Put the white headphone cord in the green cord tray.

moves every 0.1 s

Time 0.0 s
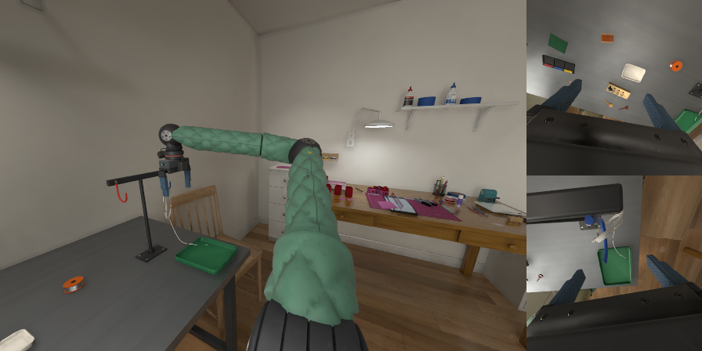C513 R413556418500600500528500596110e539516406 L343550297500600500528500596110e355513171

R501498499500500500496 L501499499
R501498498501500502500
R500499497502501505489
R500500497503502510500 L501498498
R500500496504502514492
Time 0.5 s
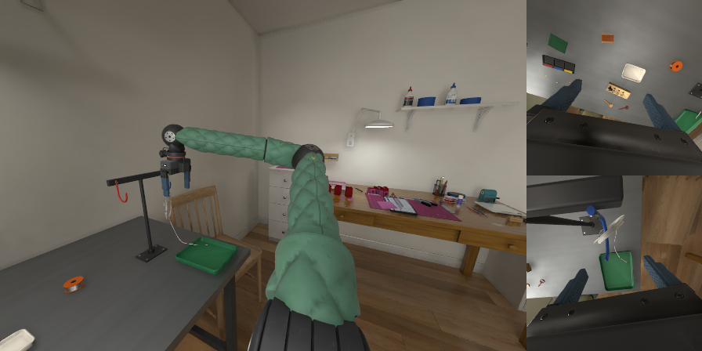C513 R413556418490599503530500596091e543521408 L343550297500600500528500596110e355513172

R500500495505502515500
R499500495504501513500
R499500495504501512500e502551511
R500500496503501511491e491570514
R500500496503501509500e481581513
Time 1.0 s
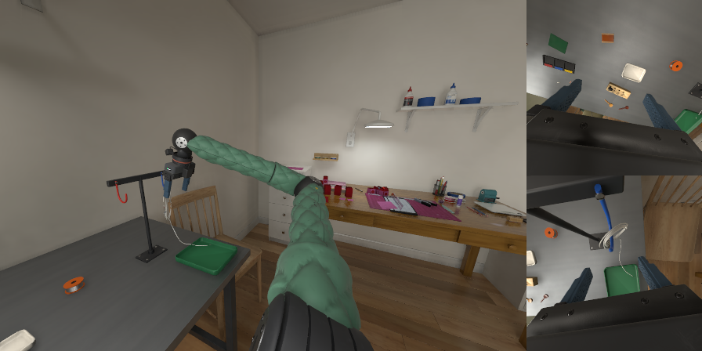C513 R412557416467594511532500595082e546552414 L343551297500600500528500596110e355513172

R499500497503501508500e476570508
R500501497503501507500
R501499496503501507500
R502498495504502509492e490540497
R500500495505502513500e488552494
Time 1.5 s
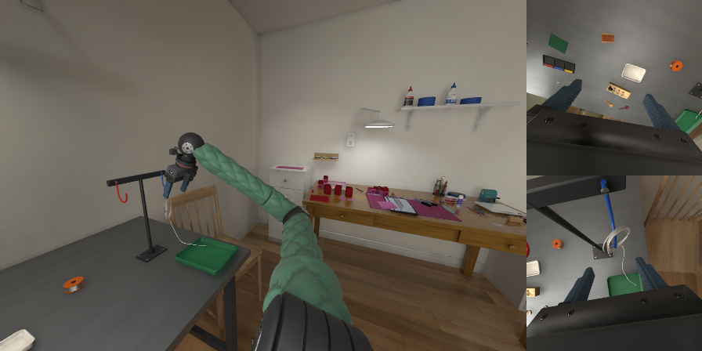C513 R411557415453587517534500594074e536585415 L343551297500600500528500596110e355513171

R499499496506502516492e487559491
R499500496507502518500e490558488
R499497495507503518492e492553486
R500498494507503518500 L501498498
R500497494508502517492
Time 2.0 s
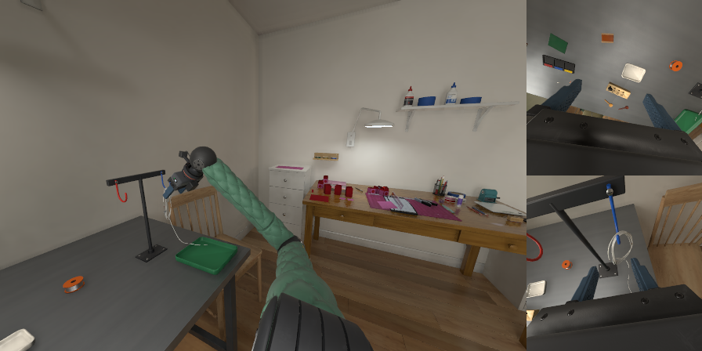C513 R411557413429564529538500592050e530614409 L343550297500600500528500596110e355513171

R500498494508502517500
R500497495507503517494
R501498496506502515500
R501497496505502512500
R501498497504501507500
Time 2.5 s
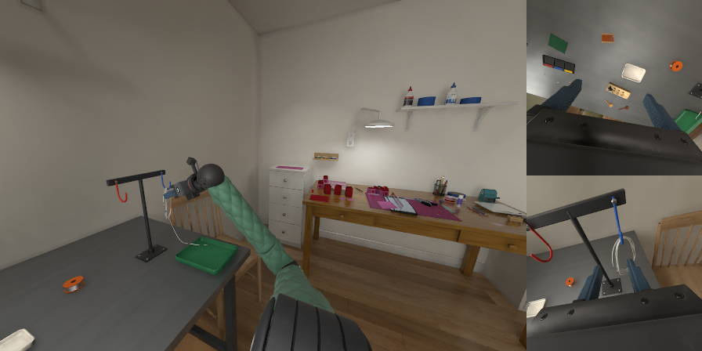C513 R411556411417540538542500591044e528636398 L343550297500600500528500596110e355513172

R501498497502500504500
R501498498501500502500
R500498499500500501497
R500498499500500500497
hold
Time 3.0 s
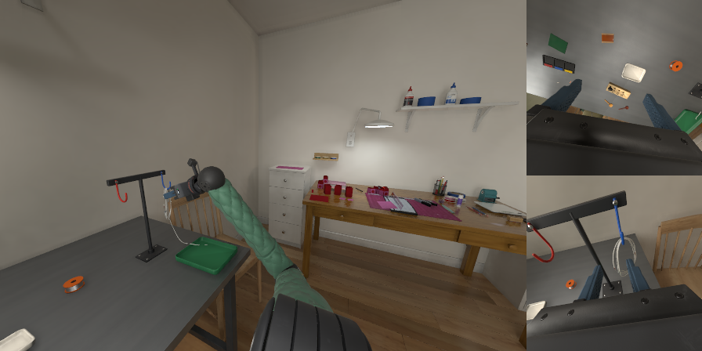C513 R410556411416537539542500591041e527639397 L343550297500600500528500596110e355513172

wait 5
R501497498
R502496497
hold
hold
hold
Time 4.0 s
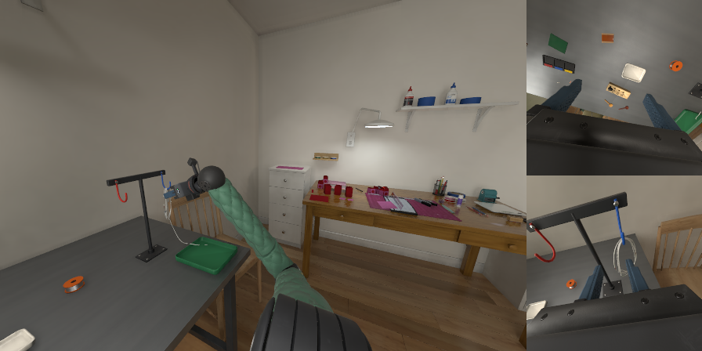C513 R411556410416538539542500591041e527638397 L343550297500600500528500596110e355513172

R490505504
R479512508
R475515510
R475514511
R478510509
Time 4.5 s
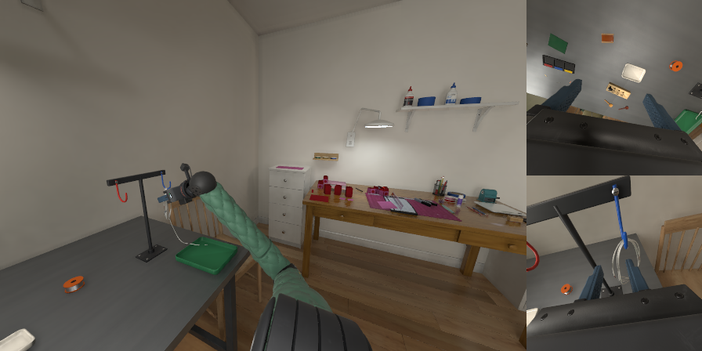C513 R401562415416538539542500591041e525639397 L343550297500600500528500596110e355513172

R483506507
R490502503
hold
R501498499
R501498499500501500460
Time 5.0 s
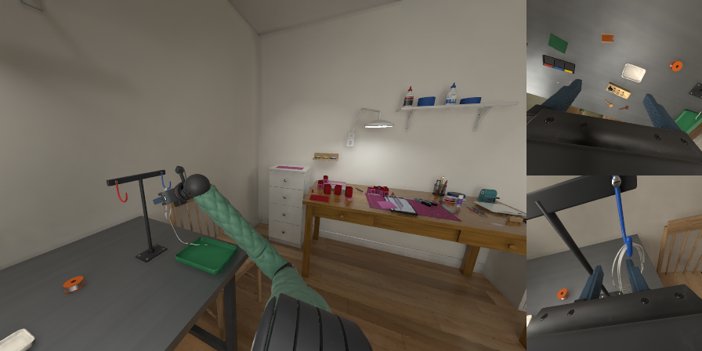C513 R396564417416538539542500591041e524638397 L343550297500600500528500596110e355513172

hold
hold
hold
hold
R501498499
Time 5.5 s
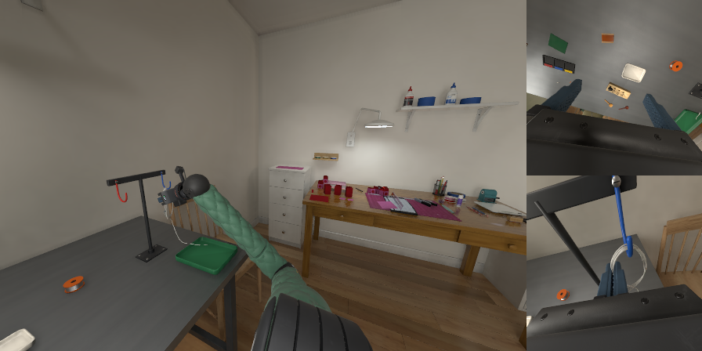C513 R396564417416538539543500590002e524638397 L343550297500600500528500596110e355513172

hold
hold
hold
R500488496500499500500
R501477494
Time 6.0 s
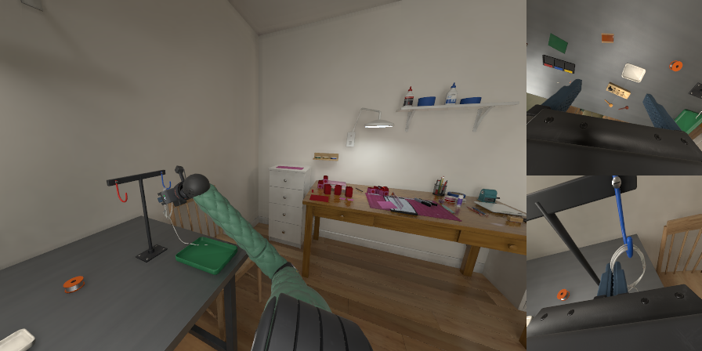C513 R395563417416538539542500591002e523637398 L343550297500600500528500596110e355513172

R502467494
R504461496
R507459499
R511462500
R516465503
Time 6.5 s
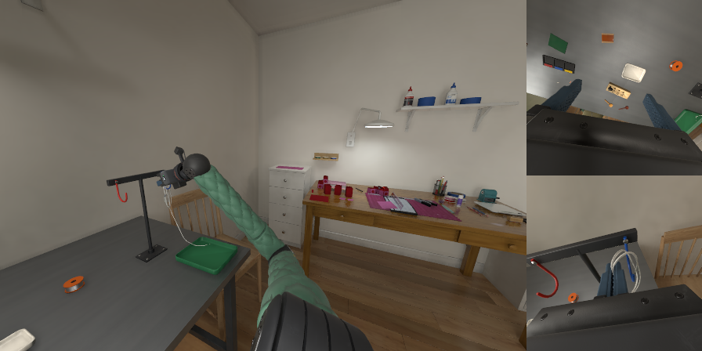C513 R398545416416538539542500591002e521622406 L343550297500600500528500596110e355513172

R520467504
R520467499
R521464494
R522464490
R524466489500499500500
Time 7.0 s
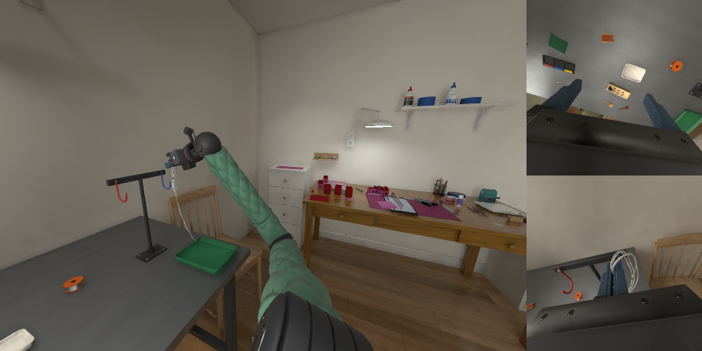C513 R409527415416538539542500591002e522610411 L343550297500600500528500596110e355513171

R526470488500499498500
R529473488499499497500
R532477488498499497500
R533481489498499496500
R532482489499499496500
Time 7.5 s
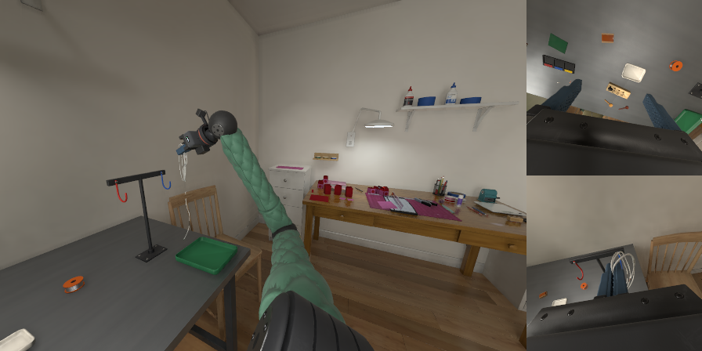C513 R424515410417543536540500592002e525600414 L343550297500600500528500596110e355513172

R528484490499498496500
R521488492
R514492495499500498500
R507496497499500499500
R503497498
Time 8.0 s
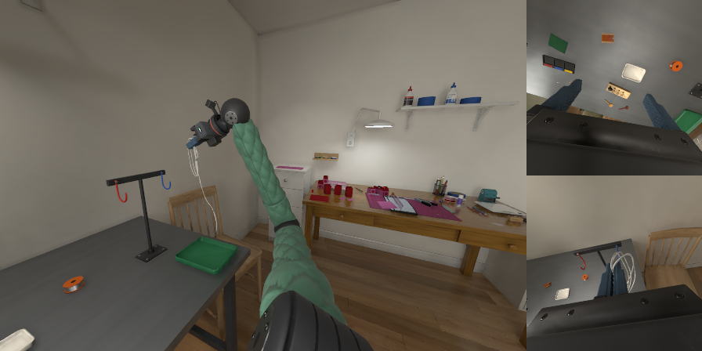C513 R434510407419547534539500592002e527595415 L343550297500600500528500596110e355513172

hold
hold
hold
hold
hold
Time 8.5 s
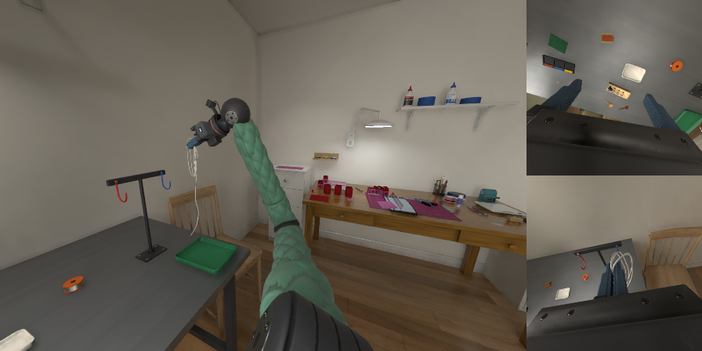C513 R434510407419547534539500592002e527595415 L343550297500600500528500596110e355513172

hold
hold
hold
hold
hold
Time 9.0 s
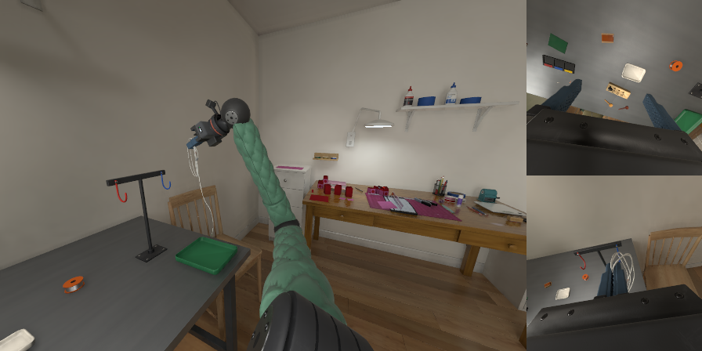C513 R434510407419547534539500592002e527595415 L343550297500600500528500596110e355513172

hold
hold
hold
hold
hold
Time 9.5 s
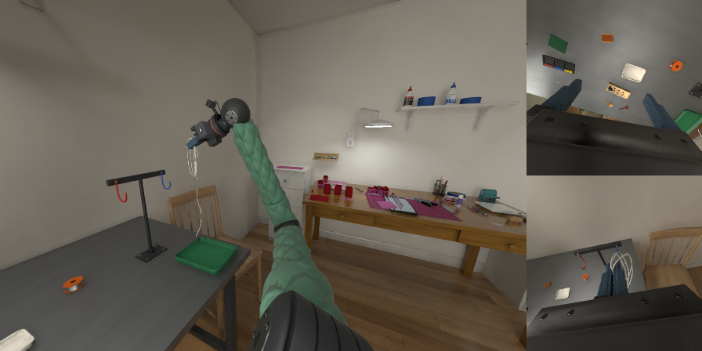C513 R434510407419547534539500592002e527595415 L343550297500600500528500596110e355513172

hold
hold
hold
hold
hold
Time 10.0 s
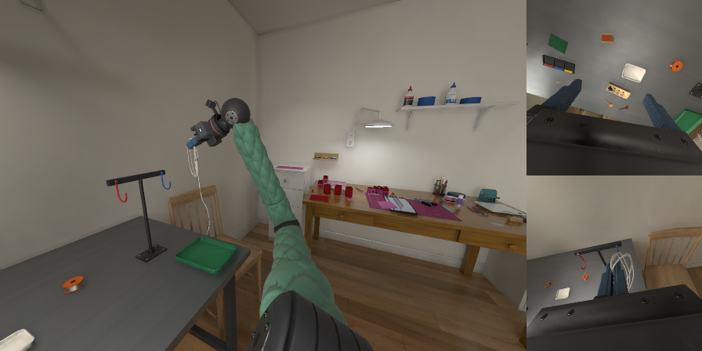C513 R434510407419547534539500592002e527595415 L343550297500600500528500596110e355513172

hold
hold
hold
hold
hold
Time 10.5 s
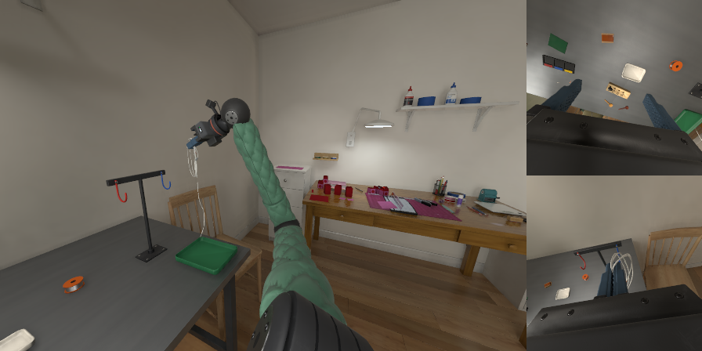C513 R434510407419547534539500592002e527595415 L343550297500600500528500596110e355513172

hold
hold
hold
hold
hold
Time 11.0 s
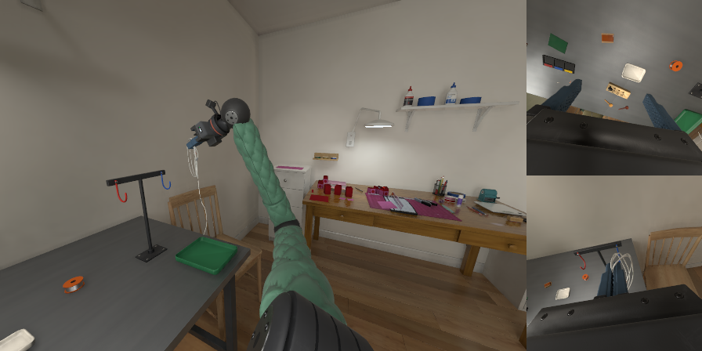C513 R434510407419547534539500592002e527595415 L343550297500600500528500596110e355513172

hold
hold
hold
hold
hold
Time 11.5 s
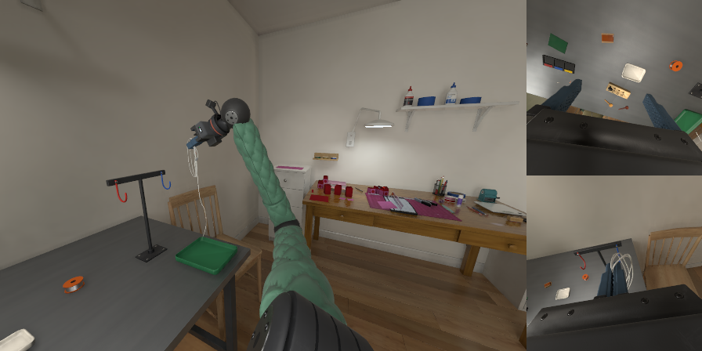C513 R434510407419547534539500592002e527595415 L343550297500600500528500596110e355513172

hold
hold
hold
hold
hold
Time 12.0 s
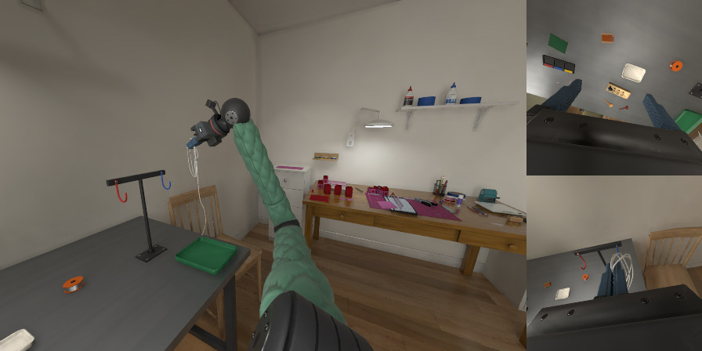C513 R434510407419547534539500592002e527595415 L343550297500600500528500596110e355513172

hold
hold
hold
hold
hold
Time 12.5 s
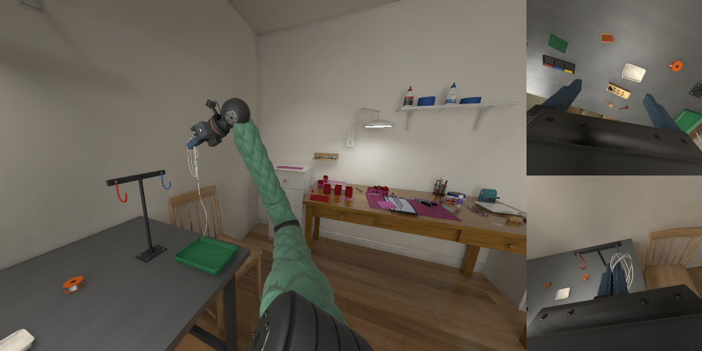C513 R434510407419547534539500592002e527595415 L343550297500600500528500596110e355513172

hold
hold
hold
hold
hold
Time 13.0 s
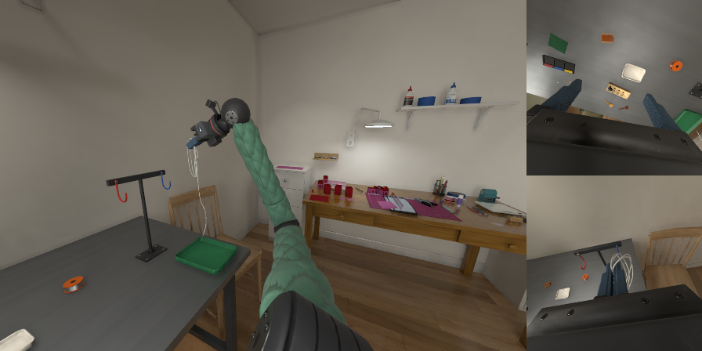C513 R434510407419547534539500592002e527595415 L343550297500600500528500596110e355513172

R500500498
R498509498
R496521498
R494533497
R493542495500501499500
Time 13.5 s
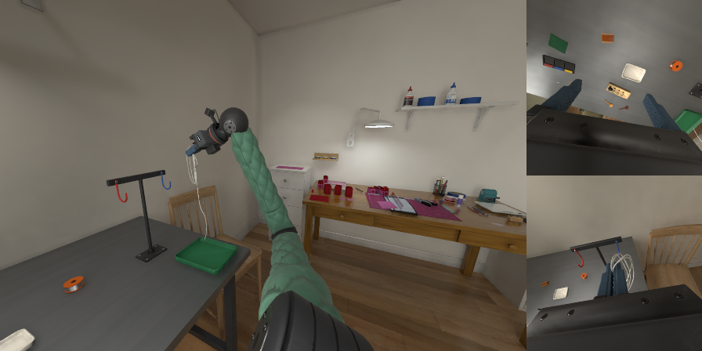C513 R432519407419547534539500592002e524605412 L343550297500600500528500596110e355513172

R501545494499501497500
R511543492498500494500
R518544491497500493500
R520544491496500492500
R518545493496500491500
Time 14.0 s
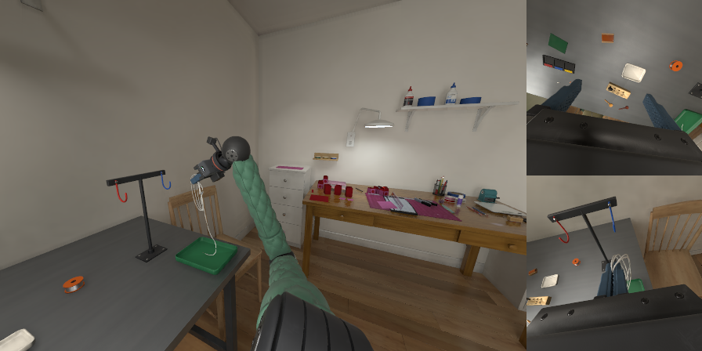C513 R437544403424556532539500592002e522628403 L343550297500600500528500596110e355513172

R514545495496500490500
R512548496496500490500
R510548497496500491500
R509548498496500491500
R509547498496500490500e525524478
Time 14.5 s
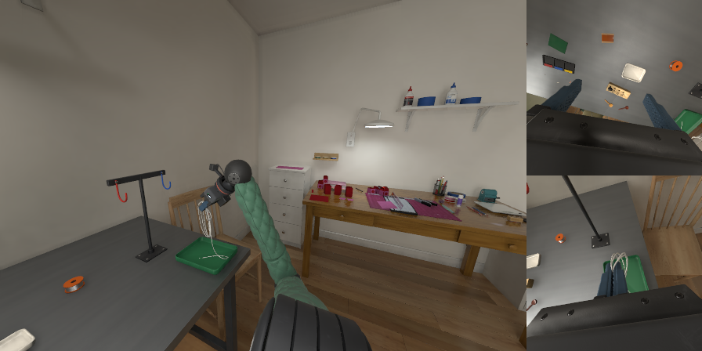C513 R443570402434570528539500592002e528646392 L343550297500600500528500596110e355513172

R509548498496500490500e531520478
R509545499496500490500e533514481
R507544500495500488500e542500490
R504538502495500486500e548479503
R501534502494500484500e544465513
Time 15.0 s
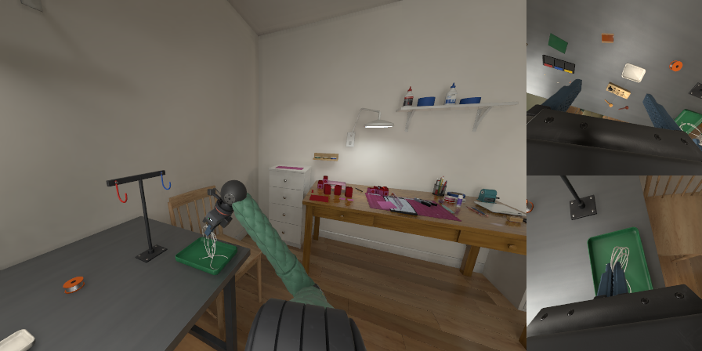C513 R446595403450584521539500592002e548648385 L343550297500600500528500596110e355513172

R497528501493500484500e531459519
R494525501492500483500e523451524
R493523502492500483500e516448526
R493522503493500484500e511446526
R494519502494500486500e506449523
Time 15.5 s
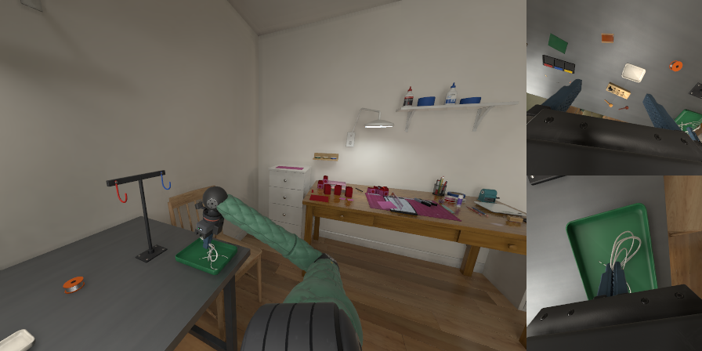C513 R443610404479597509539500592002e560624396 L343550297500600500528500596110e355513172

R495513501496500489500e502456519
R497507500497500493534e500468513
R499503499498500497500e501479508
R500500499e502484505
R501499499500500500500
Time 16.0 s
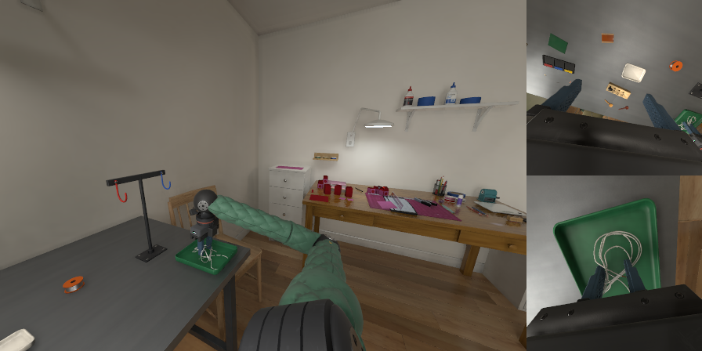C513 R441614405490599504539500592036e562609402 L343550297500600500528500596110e355513172

hold
hold
hold
hold
hold
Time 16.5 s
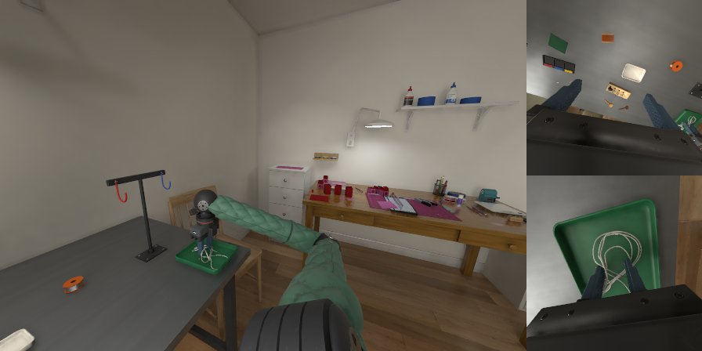C513 R441614405490599504539500592036e562608402 L343550297500600500528500596110e355513172

R502487498e499485505
R503474497500500500506e500474508
R505465496e501468509
R507460496500500500519e499468509
R510458495e500473507
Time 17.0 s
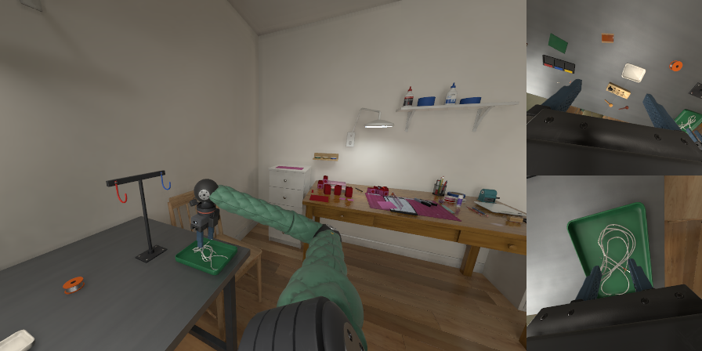C513 R443602404490599504539500592054e563598405 L343550297500600500528500596110e354513171

R514457493500500500517e500479505
R517456492e502480504
R519460491500500500509e500485503
R516467492e500488502
R511477494e502487501
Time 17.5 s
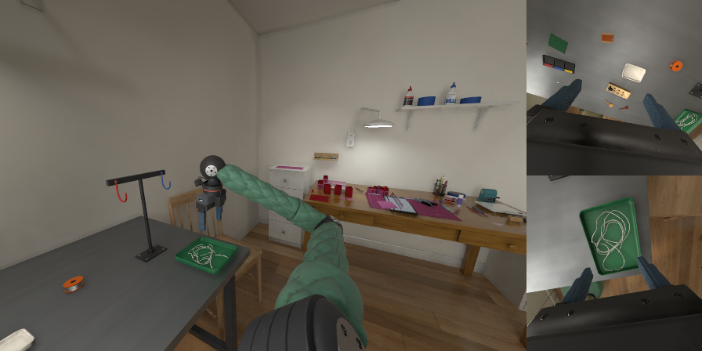C513 R451581400490599504539500592080e565590406 L343550297500600500528500596110e354513172

R506486497e502487501
R503495498e500494501
Re499498501
hold
hold
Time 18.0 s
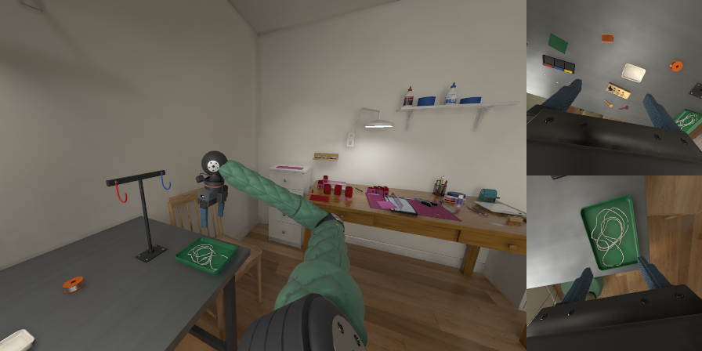C513 R452579400490599504539500592080e566588406 L343550297500600500528500596110e355513172

hold
hold
hold
hold
hold
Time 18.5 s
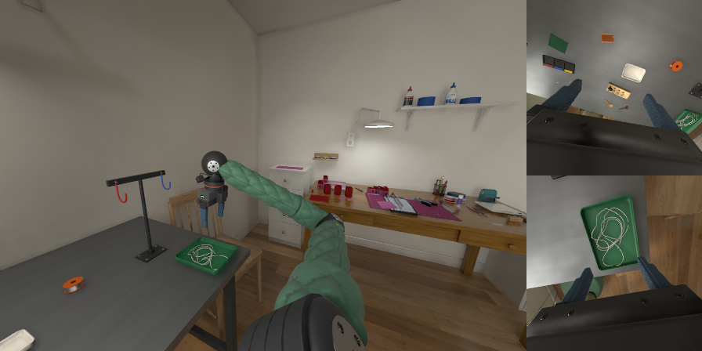C513 R452579400490599504539500592080e566588406 L343550297500600500528500596110e354513172

hold
